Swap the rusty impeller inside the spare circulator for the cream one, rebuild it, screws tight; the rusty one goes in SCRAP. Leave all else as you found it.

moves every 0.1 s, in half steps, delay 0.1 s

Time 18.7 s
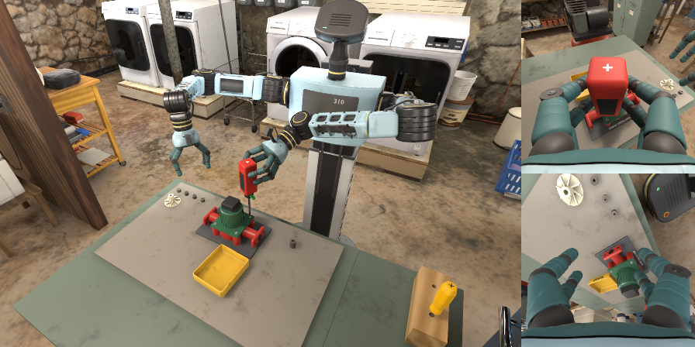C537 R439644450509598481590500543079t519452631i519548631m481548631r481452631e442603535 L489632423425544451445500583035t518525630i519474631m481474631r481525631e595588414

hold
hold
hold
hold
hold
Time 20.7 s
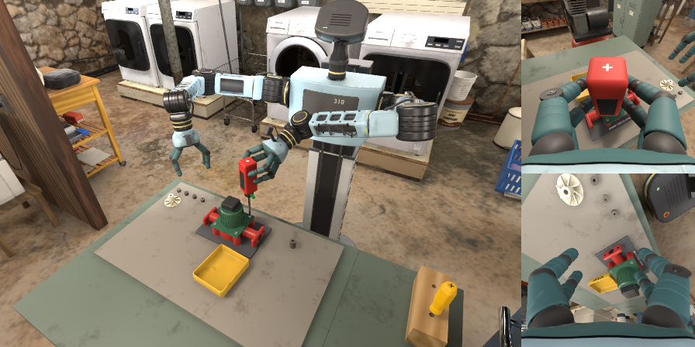C537 R439644449509598481590500543079t519452631i519548631m481548631r481452631e442603535 L489631423425544450445500583035t519525630i519474631m481474631r481524631e595588415

hold
hold
L502512500
hold
hold
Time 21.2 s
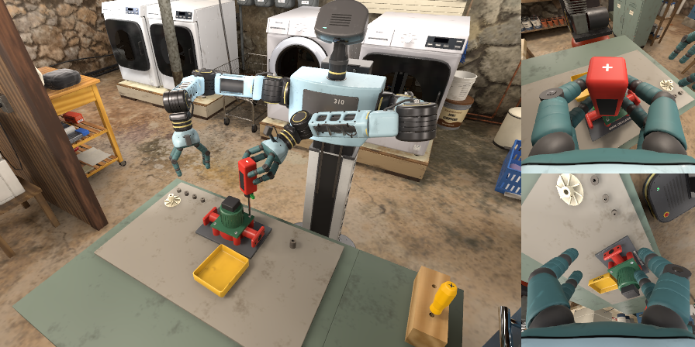C537 R439645449509598481590500543079t519452631i519548631m481548631r481452631e442603535 L489632423425544450445500583035t519525630i519474631m481474631r481524631e595588415

hold
hold
hold
hold
hold
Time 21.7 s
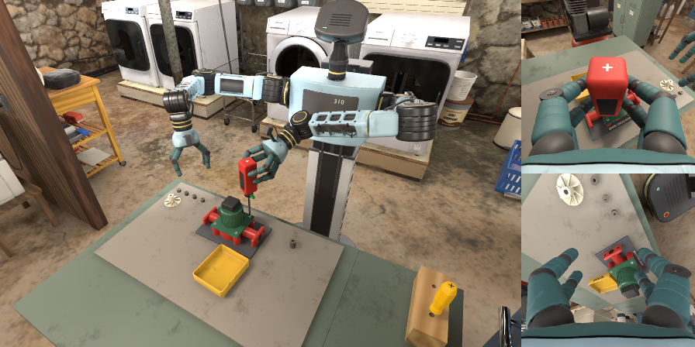C537 R439644449509598481590500543079t519452631i519548631m481548631r481452631e442603535 L489632423425544450445500583035t519525630i519474631m481474631r481524631e595588415

hold
L502500500
L502488500
R502500500 L502474500
L501462504
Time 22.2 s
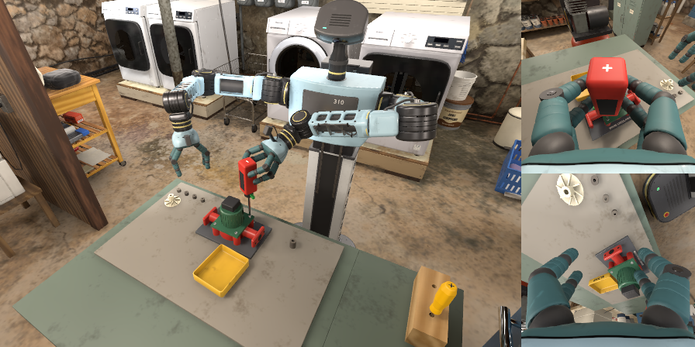C537 R439645449510598481590500543079t519452631i519548631m481548631r481452631e442603535 L489631422426545451445500583035t519525630i519474631m481474631r481524631e596587415

L497464519
L488476535
L473486550498498502500
L456494557e434494530
L442500547e429500533
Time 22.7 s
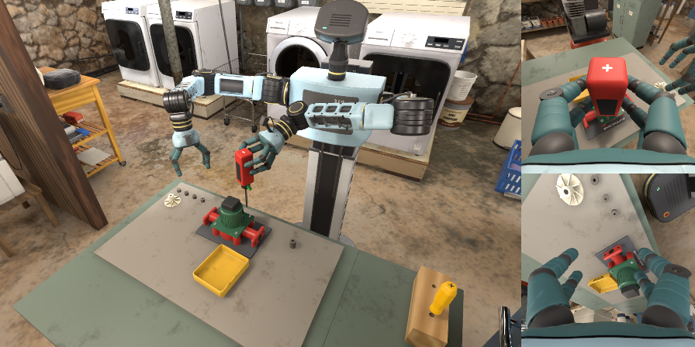C537 R439645449509598481590500543079t519452631i519548631m481548631r481452631e442603535 L486626428426545450444500583035t518525630i519474631m481474631r481524631e592585417

L432504531e433508533
L438506516e444514527
L450508505e457518520
L470508501e472512513
L486510501
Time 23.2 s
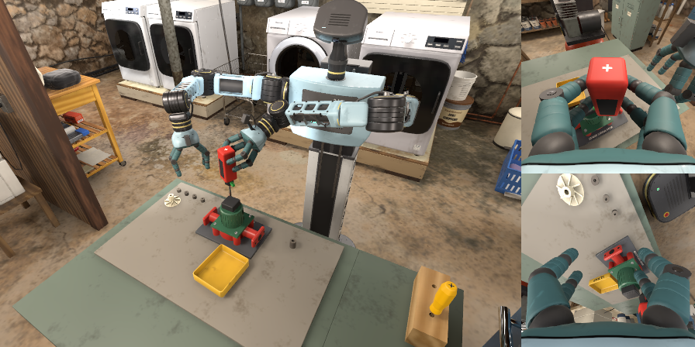C537 R439645449509598481590500543079t519452631i519548631m481548631r481452631e442603535 L472627433426544449444500583035t518525630i519474631m481474631r481524631e579586423

L498506500
hold
hold
hold
hold
L505506503
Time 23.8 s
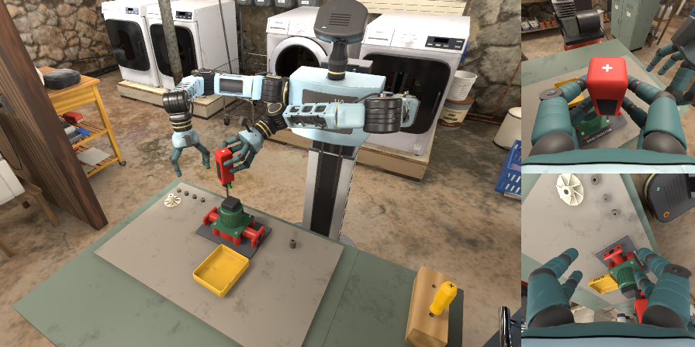C537 R439645449509598481590500543079t519452631i519548631m481548631r481452631e442603535 L471629433426544450444500583035t518525630i519474631m481474631r481524631e578587424

L507514505
L507518505
L505516503
L504514501
L504514501
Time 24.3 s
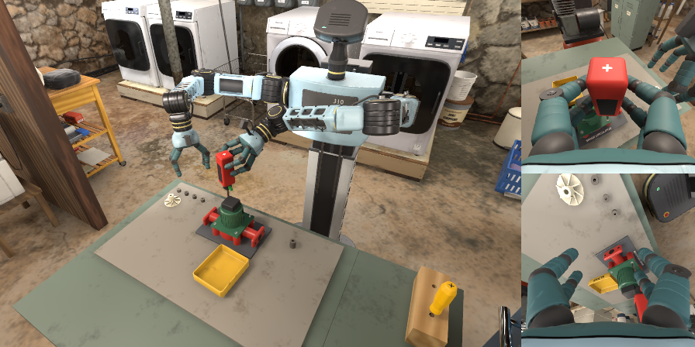C537 R439645449509598481590500543079t519452631i519548631m481548631r481452631e442603535 L471632433426544450444500583035t518525630i519474631m481474631r481524631e577588424

L504514501
L504516501
L502516500
L500516498
hold
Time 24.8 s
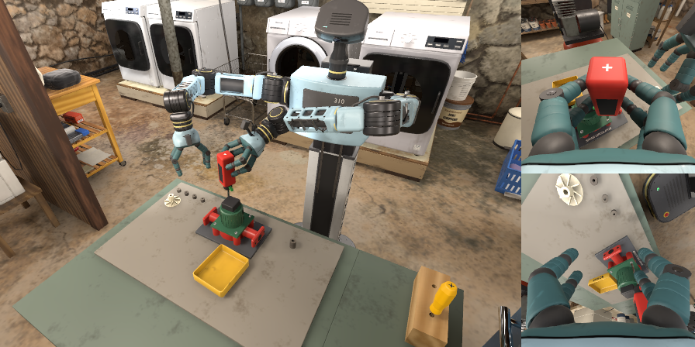C537 R440644450509598481590500543079t519452631i519548631m481548631r481452631e442603535 L472632433425543449444500583035t519524630i519474631m481474631r481524631e577589423

hold
hold
hold
hold
hold
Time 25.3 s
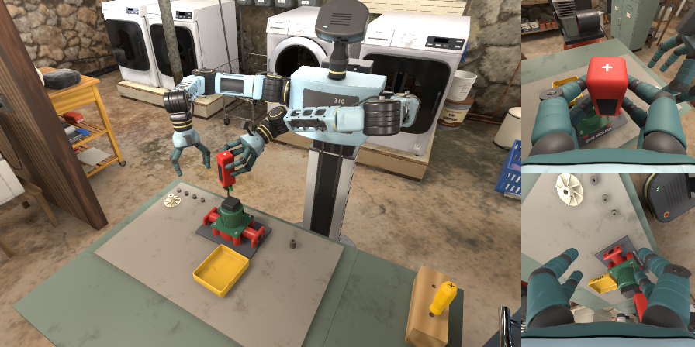C537 R440645450509598481590500543079t519452631i519548631m481548631r481452631e442603535 L472632433425543449444500583035t519524630i519474631m481474631r481524631e577589423

hold
hold
hold
hold
hold
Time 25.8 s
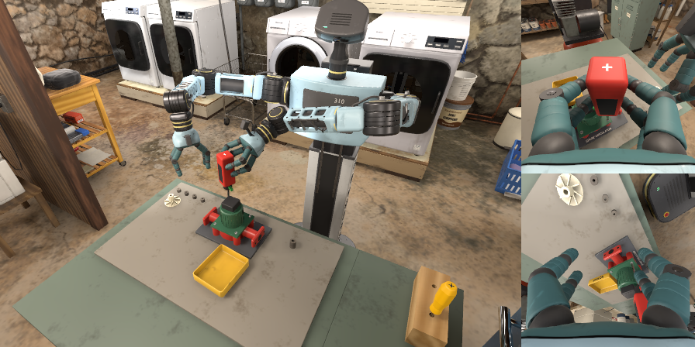C537 R439645449509598481590500543079t519452631i519548631m481548631r481452631e442603535 L472632433425543449444500583035t519524630i519474631m481474631r481524631e577589423

hold
hold
hold
L500516498
hold
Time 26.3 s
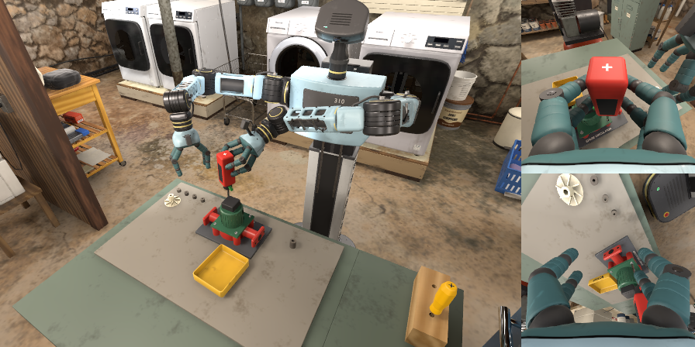C537 R439645450509598481590500543079t519452631i519548631m481548631r481452631e442603535 L472632433425543449444500583035t519524630i519474631m481473631r481524631e577589424

hold
hold
hold
hold
hold
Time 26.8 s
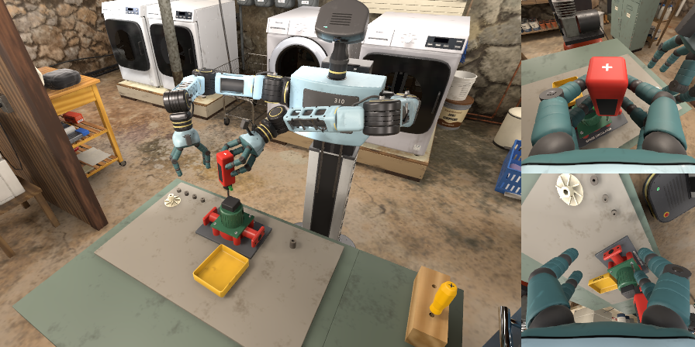C537 R439644450509598481590500543079t519452631i519548631m481548631r481452631e442603535 L472632433425543449444500583035t519524630i519474631m481473631r481524631e577589424

L502518498
hold
L500518498
hold
hold
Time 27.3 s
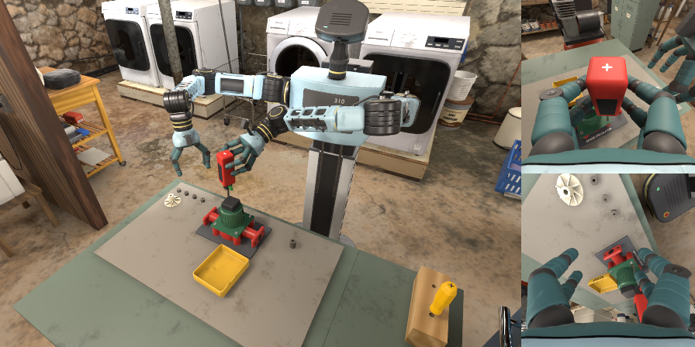C537 R439645450509598481590500543079t519452631i519548631m481548631r481452631e442603535 L472632433425543449444500583035t519524630i519474631m481473631r481524631e577589424

hold
hold
hold
hold
hold
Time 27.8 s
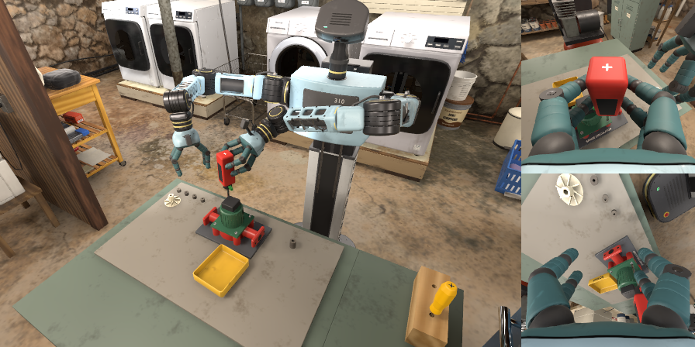C537 R439644450509598481590500543079t519452631i519548631m481548631r481452631e442603535 L472632433425543449444500583035t519524630i519474631m481473631r481524631e577589424

L502506500
L502494500
L502480498
L500468498
L489464494
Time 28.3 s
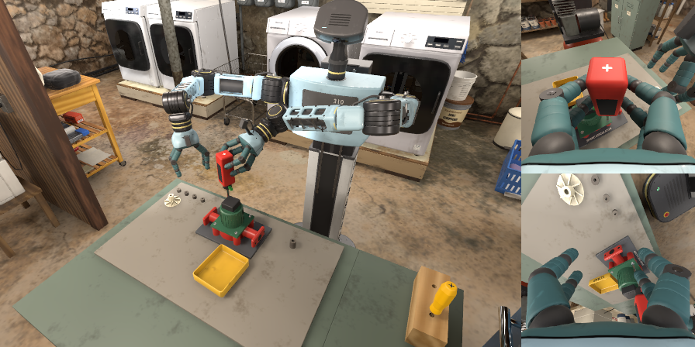C537 R439645449510598481590500543079t519452631i519548631m481548631r481452631e442603535 L471630433426544450444500583035t519524630i519474631m481473631r481524631e577588424

R507496505500500502500 L475474486
L458484471500502500500
L447490455
L456496437
L472502428
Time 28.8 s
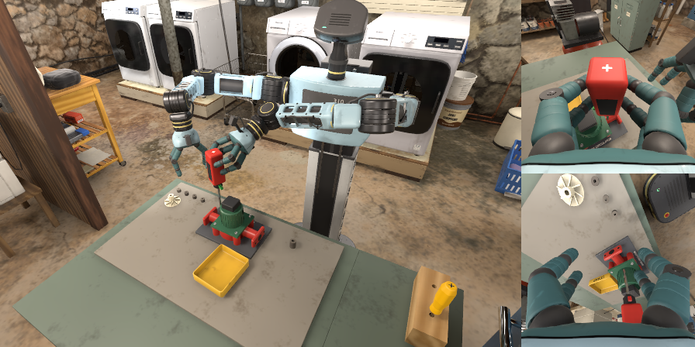C537 R439645449509598481590500543079t519452631i519548631m481548631r481452631e442603535 L462627426426545450444500583035t519524630i519474631m481473631r481524631e574589426

L492506432
L504506442
L507508462
L505510483500500500500
L503508495
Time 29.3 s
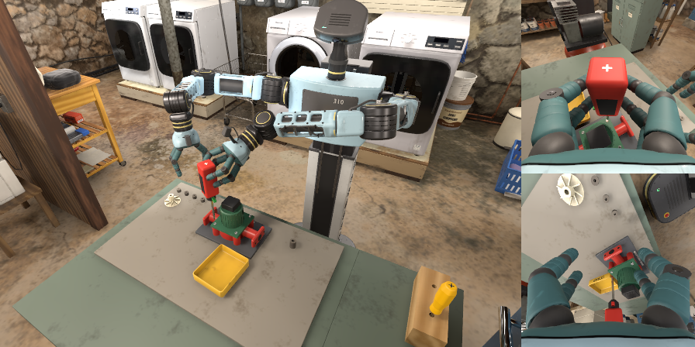C537 R439645449509598481590500543079t519452631i519548631m481548631r481452631e442603535 L461628415425545451445500583035t519524630i519474631m481473631r481524631e576591424

hold
hold
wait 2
L504504501
L504510501
L504514501
